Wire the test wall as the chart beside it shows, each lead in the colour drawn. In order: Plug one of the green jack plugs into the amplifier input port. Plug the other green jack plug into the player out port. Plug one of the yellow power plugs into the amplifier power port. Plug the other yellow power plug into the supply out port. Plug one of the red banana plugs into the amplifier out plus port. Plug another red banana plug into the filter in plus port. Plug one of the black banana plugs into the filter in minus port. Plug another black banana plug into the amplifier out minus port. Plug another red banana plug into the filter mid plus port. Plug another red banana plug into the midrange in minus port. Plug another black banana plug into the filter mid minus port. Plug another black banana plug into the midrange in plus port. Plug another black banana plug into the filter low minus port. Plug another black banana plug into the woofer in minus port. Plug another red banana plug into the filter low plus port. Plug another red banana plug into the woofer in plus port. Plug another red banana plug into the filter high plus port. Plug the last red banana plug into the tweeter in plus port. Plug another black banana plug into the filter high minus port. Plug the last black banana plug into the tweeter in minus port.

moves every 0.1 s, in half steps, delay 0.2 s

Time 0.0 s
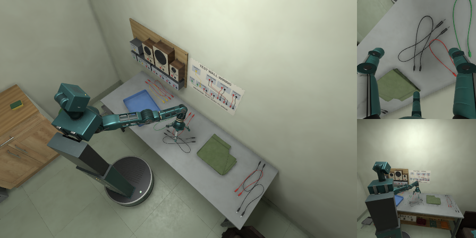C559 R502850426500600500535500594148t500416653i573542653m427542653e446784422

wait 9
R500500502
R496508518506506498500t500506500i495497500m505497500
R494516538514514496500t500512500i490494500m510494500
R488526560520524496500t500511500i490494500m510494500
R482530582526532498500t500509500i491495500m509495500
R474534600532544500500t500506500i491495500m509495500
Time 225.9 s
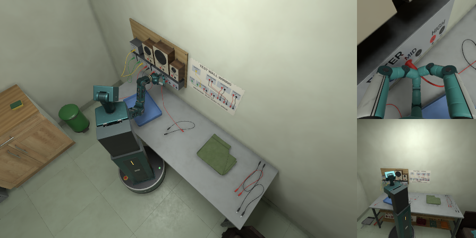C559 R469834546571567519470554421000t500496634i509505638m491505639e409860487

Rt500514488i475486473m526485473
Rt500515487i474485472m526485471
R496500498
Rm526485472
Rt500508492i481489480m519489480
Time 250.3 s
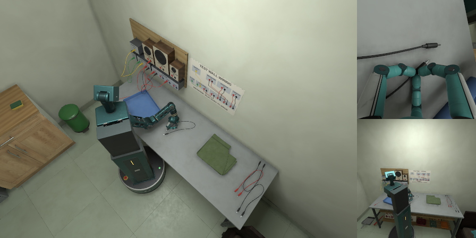C559 R478905465462585463409473532007t500489637i511507637m490506637e430869457

Rm505497495
Rt500504497i497498499
Rt500505497m506496495
R500498500t500505496m507496494
R498480500
R500458500500500498500t500506495i497498500m508495493
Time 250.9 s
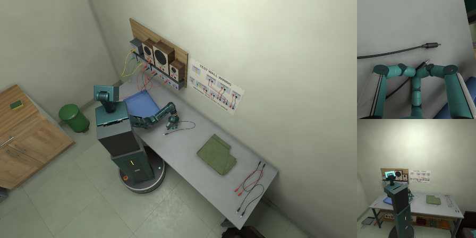C559 R478906465462585463409473532004t500489636i508505633m491505637e430869457

R508438502508500492500t500507495i497498499m509494492
R514434504520502486500i496497498m509494491
R510452506538508480500t500508494m510493491
R502478508552516478500i492495494m511493491
R492490514562520480500t500509494i493496495m512493491
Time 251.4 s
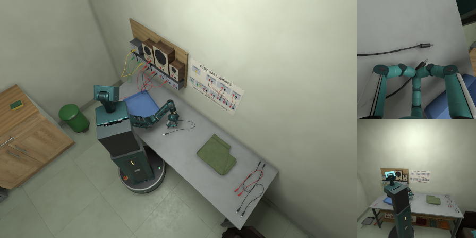C559 R480894465467589469408476531004t500489636i508505634m491505637e432868458

R486486518566524484500i493496495m513493490
R484478522566526490500t500510494i492496495
R484468524566526498500t500510493i492495494m514492489
R488462526566526508500t500511492i491495493m515491488
R492454526564526516500t500512492i490494492m516491487
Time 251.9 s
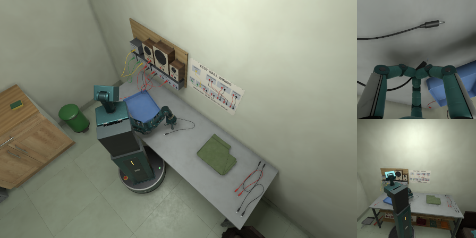C559 R478889471482595526410474535001t500490636i505503633m491505637e427874445

R496448524562526522500
R498444522560526528500t500513491i489493491m517490485
R500440520558526534500t500514490i488493490m518490484
R498434518556526538500t500514489i487493489m519489483
R498428516552526540500
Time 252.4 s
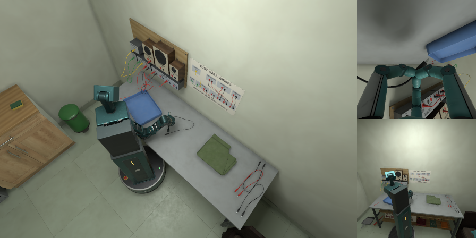C559 R476876479484562577425442532001t500490637i505503634m491505637e426876435

R498424514550526544500t500516488i486492487m520488481
R502418512548526548500
R504414508546524550500t500516487i485491486m521488480
R508410504540522550500t500517486i484491485m522487479
R510410502536520550500
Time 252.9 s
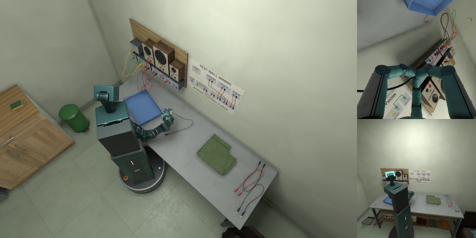C559 R476855484492514599460409510000t500490637i505503634m491505638e426876430

R512410500532518548500i484491484m523487477
R514410498528516548500t500519485i483490483m524486476
R514410498522512548500t500518485i484490484m523487477
R516412498520508548500t500517486i484491485m522487478
R518412496516506550500t500515488i486492488m520489482
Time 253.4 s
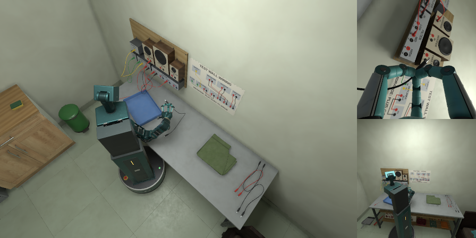C559 R480830484512484598503401483000t500490637i505503634m491505638e432873428

R518412496512504550500t500517486i484491485m522487479
R518410496508500550500t500519485i482490483m524486476
R518408496504496552500t500520483i481489480m525485473
R520402496500496554500t500520482
R520396496498496556500t500521482i480489479m526485472
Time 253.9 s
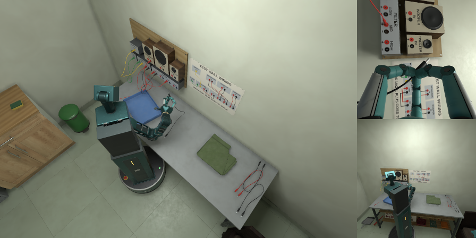C559 R484806484525481595545415471000t500490638i505503634m491505638e447861426

R520386498496494560500
R520380500494494564500
R520376502496496568500
R520378504496498570500
R520386500498498572500
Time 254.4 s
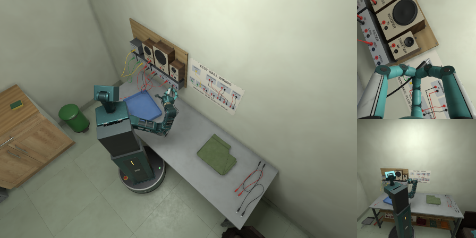C559 R490778483526498596583450476000t500490638i505503634m491505638e467832425

R520400496498498566500
R514440494500500542500
hold
hold
Rt500518485i484490484m523487477
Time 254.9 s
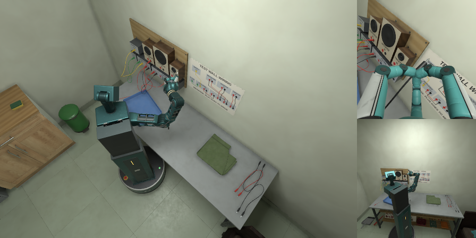C559 R494751483520516597598502480000t500490638i505503634m491505638e473803425

Rt500516487i486492487m520488481
hold
hold
hold
hold
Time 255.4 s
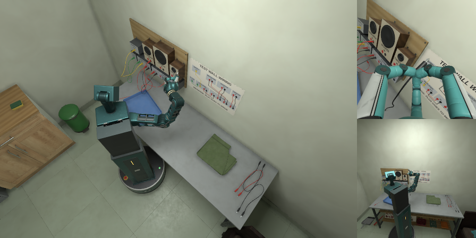C559 R494752483520515597598503479000t500490638i505503634m491505638e473804425

R514472480500498530500
R528446458500494558500
R532446440502492564500
R532466432504490558500t500518486i484491485m522487478
R530484432508490550500t500519484i482490482m524486475
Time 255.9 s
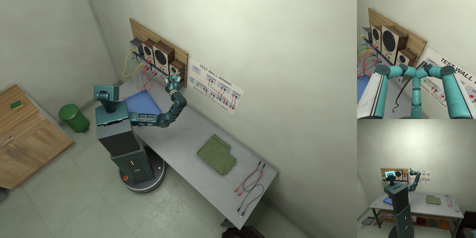C559 R497746479515519597595523481000t500490638i505503634m491505638e473797422

R526494436508490542500t500521482i480489479m526485472
R522502446508490532500
R516504458508492522500t500518485i483490484m523487477
R508504478506496512500t500516487i486492487m520488481
R502502494
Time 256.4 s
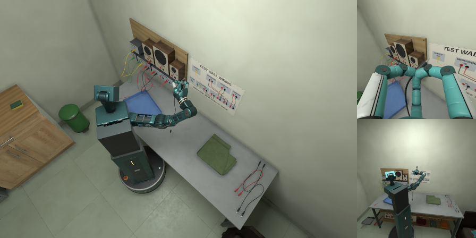C559 R504742462497516599578562492000t500491638i505503634m491505638e471787413

hold
R500500502
hold
hold
hold
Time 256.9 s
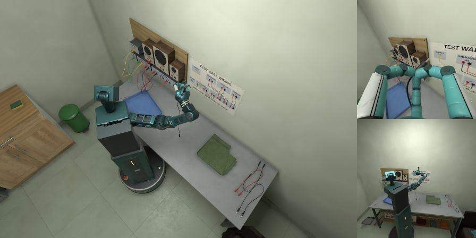C559 R505742459494513599575566496000t500490638i505503634m491505638e471787412

hold
hold
hold
hold
hold
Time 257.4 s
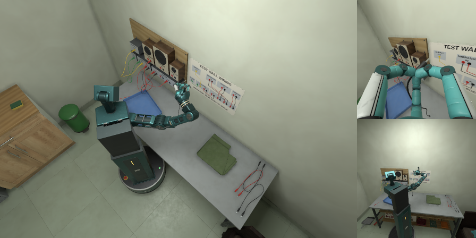C559 R505742459494513599575566495000t500490638i505503634m491505638e471787412

hold
hold
hold
hold
R502510492
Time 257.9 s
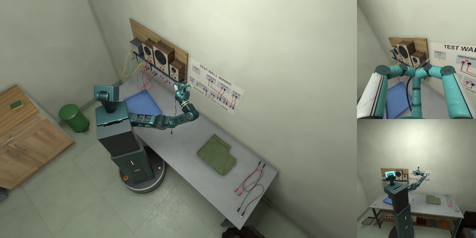C559 R505742459494513599575566495000t500490638i505503634m491505638e471787412

R506522484500498502500
R508538478500498504500
R506552478500496504500
R504570490500496502500
R498578510496496500500
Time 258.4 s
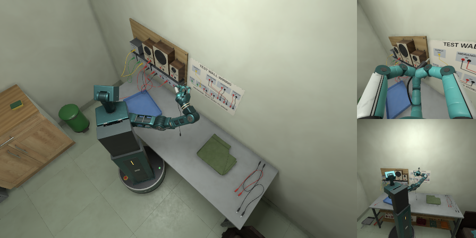C559 R506747456493513599574567496000t500490638i505503634m491505638e471789411

R486576546490496498500
R472566578484498496500
R460558598480500494500
R454554602480502494500t500518486i484491485m522487478
R452560596482502492500t500519484i482490482m524486475
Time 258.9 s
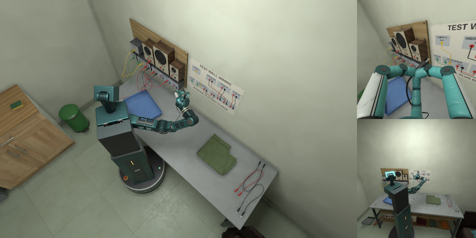C559 R504766463491519598574567494000t500490638i505503634m491505638e472808415

R452570586486500490500t500521482i480489479m526485472
R452578578488498490500
R452584574490498490500
R450586572490498490500
R448588570490498490500
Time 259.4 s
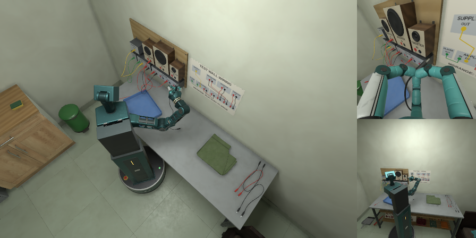C559 R492784487494535594579559483000t500491638i505503634m491505638e469827430

R450588568488498490500
R452588570486500490500
R454586572484502492500
R450588568484502492500
R442588558486500492500
